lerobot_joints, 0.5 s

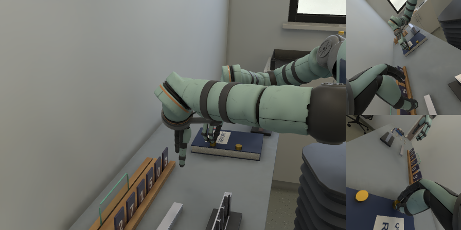R joints 34 54 -27 124 84 -86 33, 437 -166 51, 0 -1 -100, 67 74 -1, 6, tips 12 31 104, 18 49 105, 3 50 105. L joints 92 64 -81 86 149 -71 -37, 535 159 154, 0 0 -100, -4 100 0, 55, tips 12 -5 104, 18 -73 105, 4 -73 105. Torso joints 239. Base. Camera 535 1004 571, 2 -93 -35, -100 -3 1
{"right_j1.pos": 33.8, "right_j2.pos": 53.7, "right_j3.pos": -26.8, "right_j4.pos": 123.9, "right_j5.pos": 84.3, "right_j6.pos": -85.8, "right_j7.pos": 32.5, "right_grip.pos": 7, "right_thumb_x.pos": 12.2, "right_thumb_y.pos": 31.2, "right_thumb_z.pos": 104.0, "right_index_x.pos": 17.8, "right_index_y.pos": 49.4, "right_index_z.pos": 105.4, "right_middle_x.pos": 3.3, "right_middle_y.pos": 49.6, "right_middle_z.pos": 105.4, "left_j1.pos": 91.7, "left_j2.pos": 63.5, "left_j3.pos": -80.9, "left_j4.pos": 85.6, "left_j5.pos": 148.7, "left_j6.pos": -70.6, "left_j7.pos": -37.3, "left_grip.pos": 68, "left_thumb_x.pos": 12.4, "left_thumb_y.pos": -5.4, "left_thumb_z.pos": 104.4, "left_index_x.pos": 17.5, "left_index_y.pos": -73.1, "left_index_z.pos": 105.0, "left_middle_x.pos": 3.8, "left_middle_y.pos": -73.2, "left_middle_z.pos": 105.1, "t1.pos": 239.0, "forward.pos": 0.0, "left.pos": 0.0, "turn_left.pos": 0.0}

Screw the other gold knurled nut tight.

{"right_j1.pos": 44.6, "right_j2.pos": 51.3, "right_j3.pos": -31.1, "right_j4.pos": 103.5, "right_j5.pos": 125.3, "right_j6.pos": -99.9, "right_j7.pos": -24.4, "right_grip.pos": 9, "right_thumb_x.pos": 12.8, "right_thumb_y.pos": 29.2, "right_thumb_z.pos": 104.8, "right_index_x.pos": 17.7, "right_index_y.pos": 49.5, "right_index_z.pos": 105.6, "right_middle_x.pos": 3.4, "right_middle_y.pos": 48.8, "right_middle_z.pos": 105.1, "left_j1.pos": 91.6, "left_j2.pos": 63.5, "left_j3.pos": -80.9, "left_j4.pos": 85.5, "left_j5.pos": 148.6, "left_j6.pos": -70.6, "left_j7.pos": -37.3, "left_grip.pos": 69, "left_thumb_x.pos": 12.2, "left_thumb_y.pos": -4.9, "left_thumb_z.pos": 104.5, "left_index_x.pos": 17.5, "left_index_y.pos": -73.0, "left_index_z.pos": 105.0, "left_middle_x.pos": 3.8, "left_middle_y.pos": -73.7, "left_middle_z.pos": 104.5, "t1.pos": 239.4, "forward.pos": -0.1, "left.pos": 0.0, "turn_left.pos": 0.0}
